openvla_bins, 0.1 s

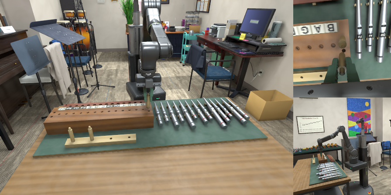R 7 6 794, 0 88 47, 99 -5 9, 15. Base. Camera 541, 0 -88 -48

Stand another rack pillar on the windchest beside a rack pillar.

128 129 128 128 128 128 16 128 128 128
